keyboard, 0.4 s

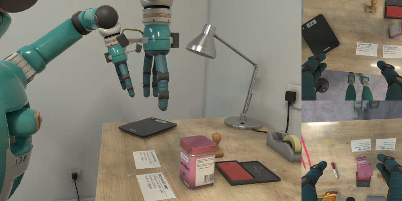R 12 102 520, 0 100 0, -17 0 99, 112, tips 0 -65 146, 12 64 147, -12 64 147. L -74 133 815, 27 96 9, 20 3 -98, 114, tips 0 66 146, 12 -65 147, -12 -65 147. Camera 1234, 0 21 98, 100 0 0

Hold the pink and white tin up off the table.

R> d24 f5 w23 q1 x3 thumb 0 3 0 index 0 -2 1 middle 0 -2 1 L> d18 f39 s80 i4 q2 l15 x9 thumb 0 1 -2 index 0 -1 -2 middle 0 -1 -2
